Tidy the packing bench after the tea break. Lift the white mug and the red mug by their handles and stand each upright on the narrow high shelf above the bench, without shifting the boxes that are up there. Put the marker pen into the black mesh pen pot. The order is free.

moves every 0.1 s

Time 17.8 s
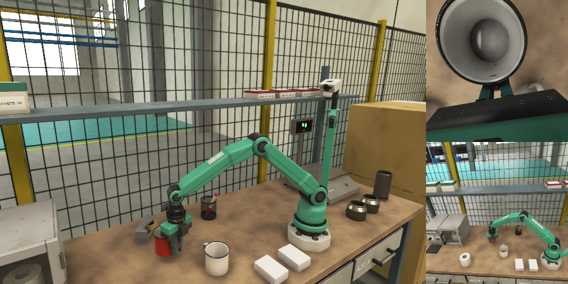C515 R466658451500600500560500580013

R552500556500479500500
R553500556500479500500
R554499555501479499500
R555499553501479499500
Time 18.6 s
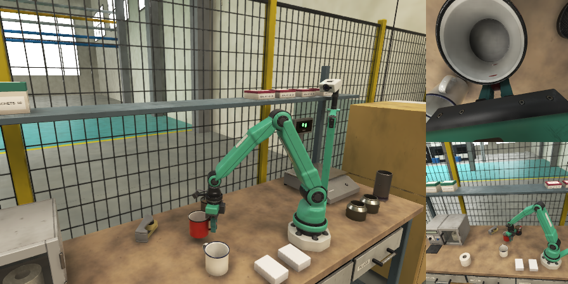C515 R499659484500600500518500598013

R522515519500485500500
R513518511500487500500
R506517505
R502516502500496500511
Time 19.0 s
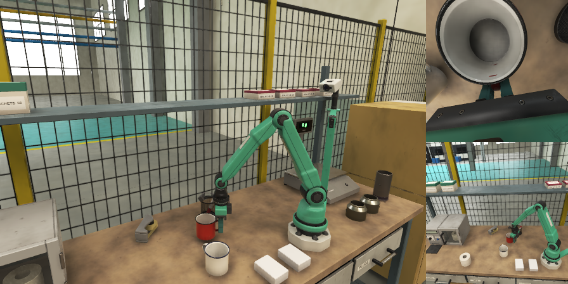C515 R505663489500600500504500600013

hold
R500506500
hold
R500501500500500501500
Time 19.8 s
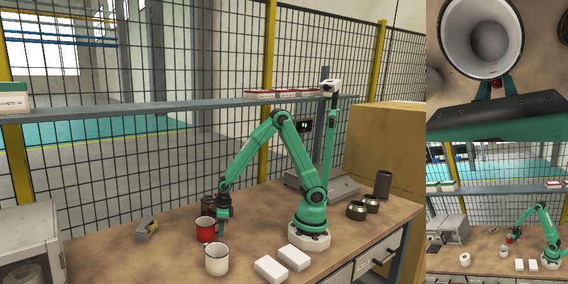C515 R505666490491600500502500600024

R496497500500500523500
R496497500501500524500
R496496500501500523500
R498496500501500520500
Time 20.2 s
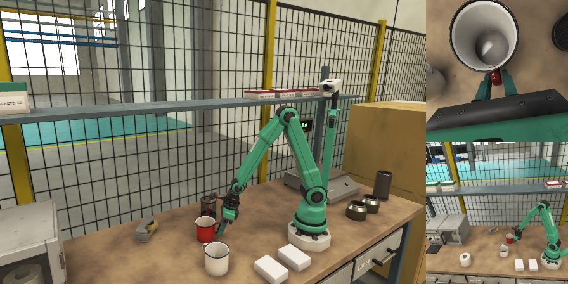C515 R503666490466594501502500600024

R499497500500500514500
hold
hold
R499500500500500501476
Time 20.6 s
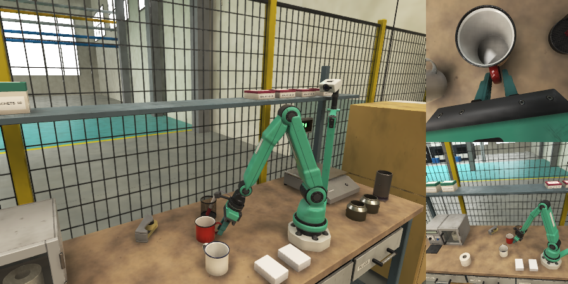C515 R503665490455589501502500600024

hold
hold
hold
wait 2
R500492501
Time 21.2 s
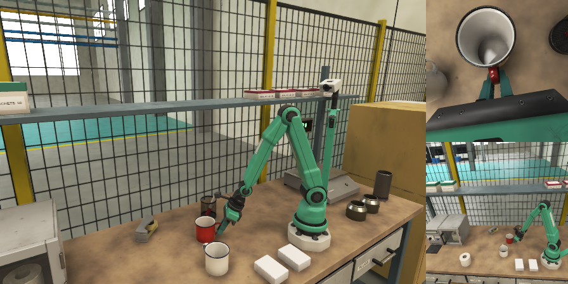C515 R503665489454589501502500600013

R500481501
R502465500
R506452500
R510440499
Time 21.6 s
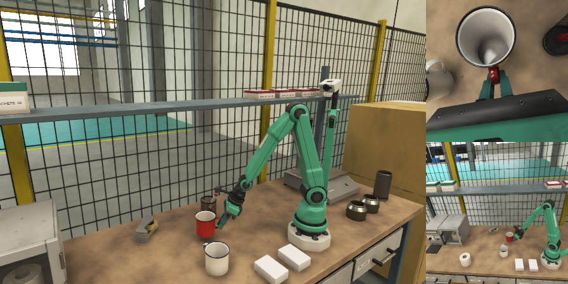C515 R504656490455589501502500600013

R514432499500499500500
R517428498
R518427498
R519427499
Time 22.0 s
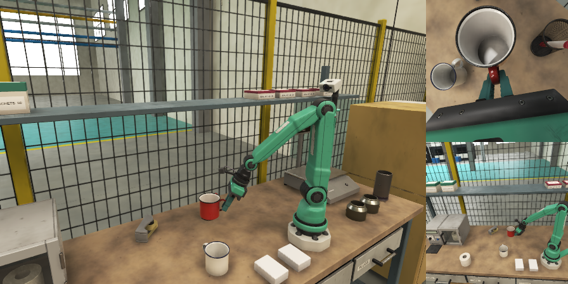C515 R508634489455589501501500600013

R519427499
R519427499
R519427499
R519427499
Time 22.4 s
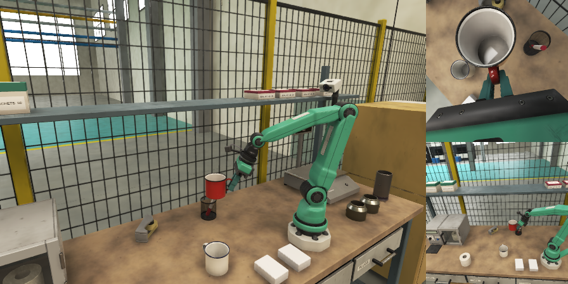C515 R515611489455589500501500600013

R519427499
R519427499
R519427500
R519427501
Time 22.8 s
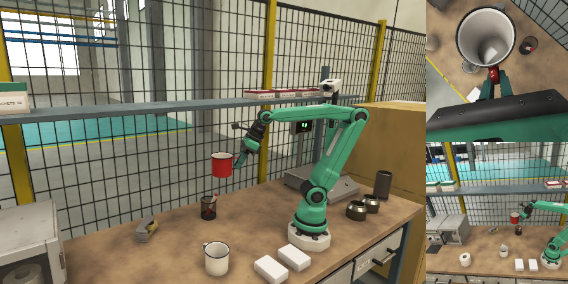C515 R520591489455589500501500600013

R519427501
R519427502
R519427503500501501500
R519427504500502501500
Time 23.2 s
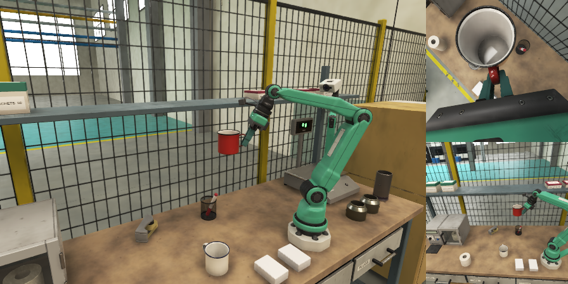C515 R527564489455589501501500600013

R518428506500503501500
R518428508500503500500
R517428510500505500500
R517429515500507500500
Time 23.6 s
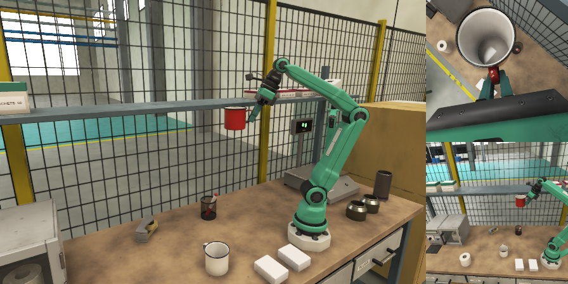C515 R533541491455589502505500600013

R516431521500510501500
R513436532500514501500
R509444541500518501500
R504459546500520501500
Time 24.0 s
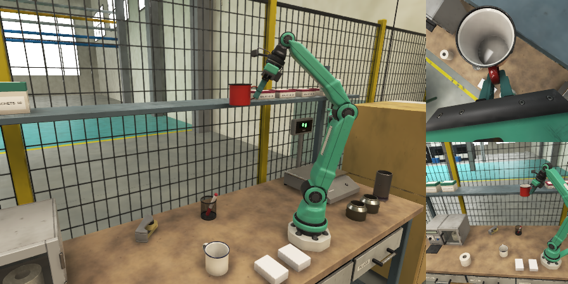C515 R537520499456589508519500598013

R501473546500519501500
R499486534500514501500
R499494521
hold
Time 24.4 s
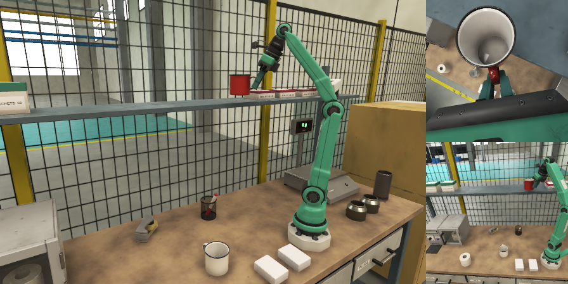C515 R538514511458589516535500594013

hold
R500499501
hold
R499500508500503500500
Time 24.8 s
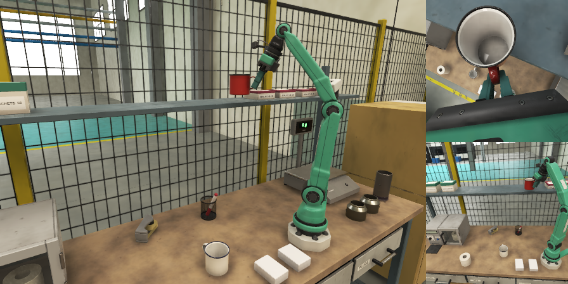C515 R538513512458589516536500593013

R497502521500507500500
R494503538500513500500
R491504552501517501500
R491502559501518501500
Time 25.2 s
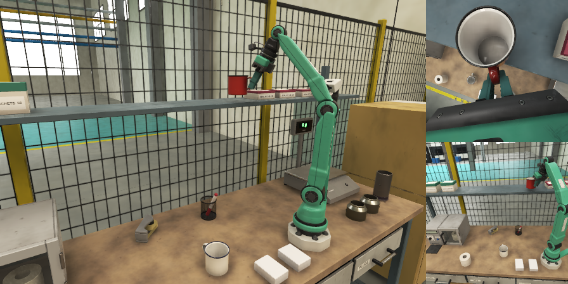C515 R535514523460589522549500587013

R491500560501517501500
R493502554500514500500
R494508546500512500500
R496515533
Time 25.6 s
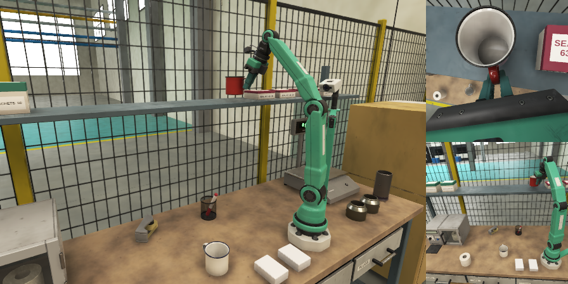C515 R533515538464589527561500579013

R498519519501505501500
R500520509
R501517503
R500512501500500500519
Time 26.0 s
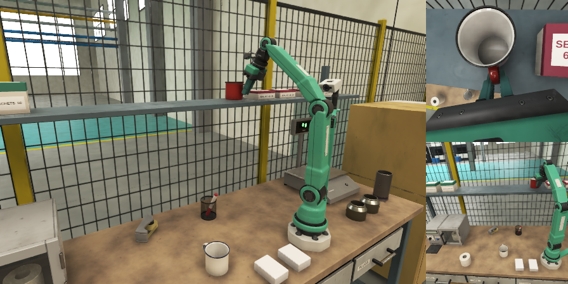C515 R533522543465589529564500577013

hold
hold
R500501500
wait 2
R510490491
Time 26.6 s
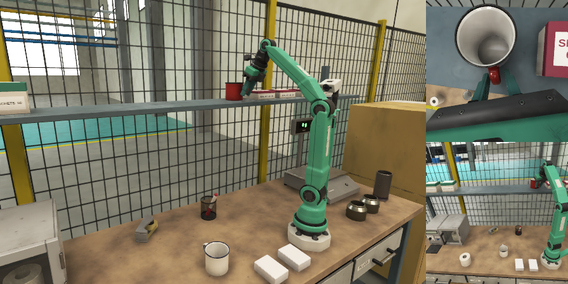C515 R533523543465589529564500577032

R520480483500499500500
R528473475501496498500
R529475473501491496500
R522487473502486493500
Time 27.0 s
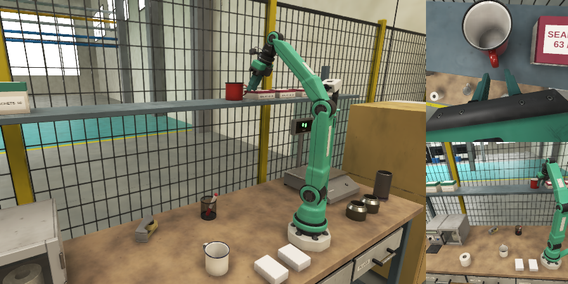C515 R540516537465589529561498579032

R515500473502481491500
R507512473502478491500
R503519473501476491500
R500525474501476491500
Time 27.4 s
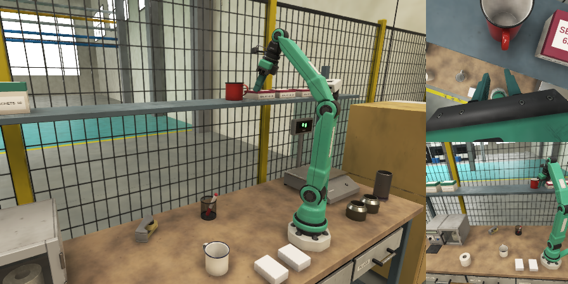C515 R543518528468592523541492591032

R497528474501476491500
R495532475501476492500
R493533475501475492500
R491535476501475492500
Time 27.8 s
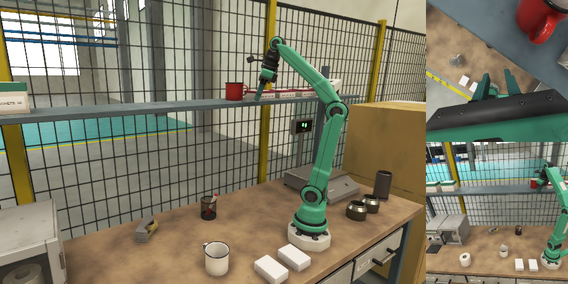C515 R542527521472594516515488598032

R489537477501475492500
R488538478501475493500
R487539479501475493500
R486540480501475493500
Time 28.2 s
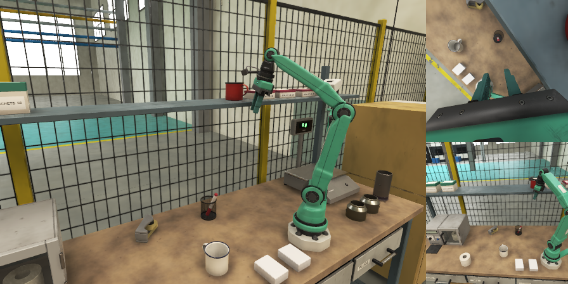C515 R539540514476597510486486598032

R484541481501475494500
R483542481502475494500
R483543481502475495500
R482543480502475495500
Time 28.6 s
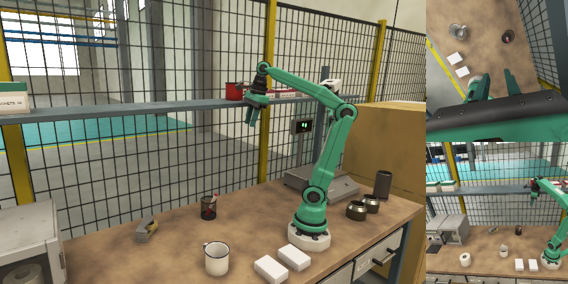C515 R534553508481598506458486590032

R482543480502475495500
R481543479502475495500
R481543479502475496500
R481542478502475496500
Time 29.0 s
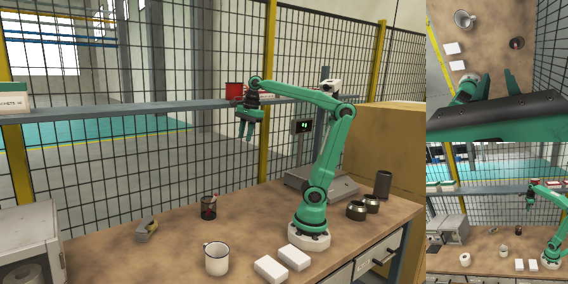C515 R528565503484599503437487577032

R481542478502475496500
R481542477502475496500
R481542477502475497500
R481543477502475497500
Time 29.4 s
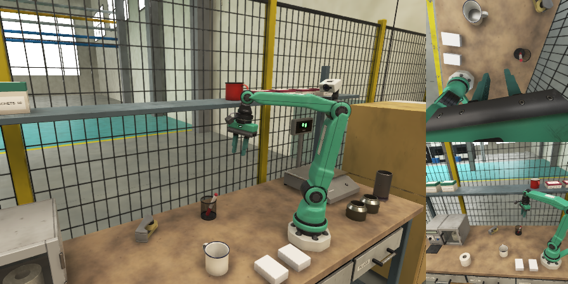C515 R522581495489599501416490553032

R481543476502474498500
R480543476502474498500
R480543475502474498500
R480544475502475498500
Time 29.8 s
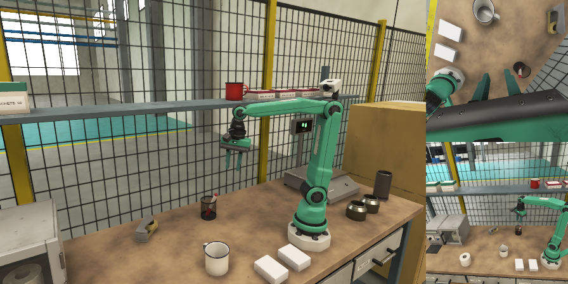C515 R516593488491600500405491530032

R479544475501475498530
R479545475501475498500
R478545475501474498500
R478545474501474498500
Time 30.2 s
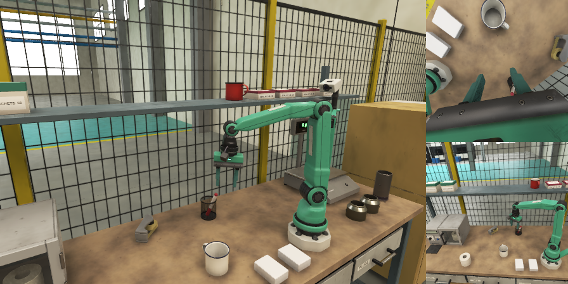C515 R508609480494600499400494499062

R478545474501474498500
R478546474501475498500
R478546474501475499500
R477547473501475499500
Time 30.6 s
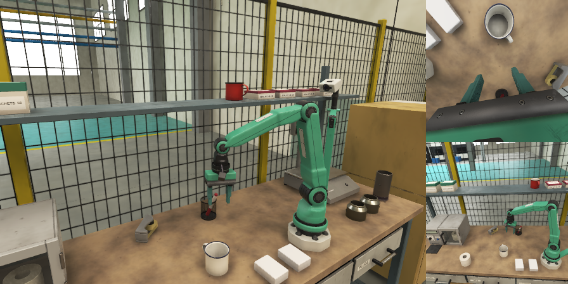C515 R501623471497600499404497471062

R477547473501474499500
R477547472501474498500
R477547473501475498500
R478544474501477499500
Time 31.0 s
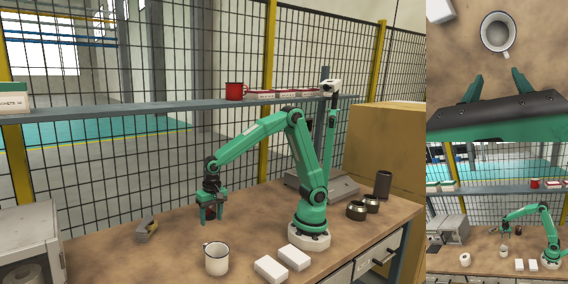C515 R494638462499600500417499445062

R481539478500480499500
R487526485500486500500
R493514492
R498505497500497500500
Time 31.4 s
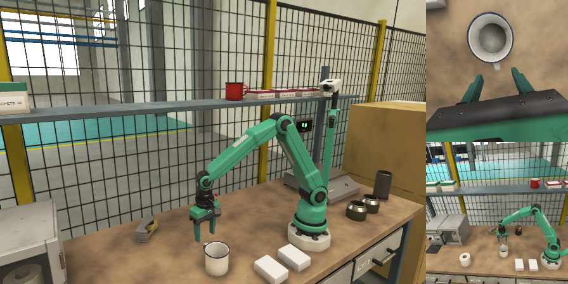C515 R489649457500600500428500430062

hold
hold
R500500500
R500507499500501500500
R500518499
